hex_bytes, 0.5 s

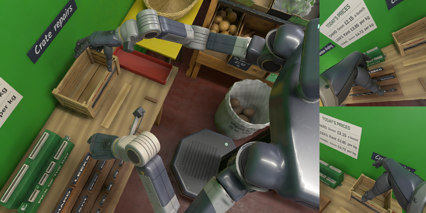R -187 684 452, -39 87 -30, -91 -31 27, 96, tips 15 -12 123, 24 105 124, 6 106 125, -10 40 67, -22 39 60. L -132 765 180, -7 99 10, 98 8 -16, 72, tips 15 12 123, 16 -105 124, 6 -44 75, -10 -40 66, -22 -39 60. Camera 1883, 5 92 39, 100 -6 0

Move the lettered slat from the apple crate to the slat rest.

5B4729B45A2A8139A8000800800800800800800800800800800800800800800800800800800800800800403800800800800800800800800800800800800800800800
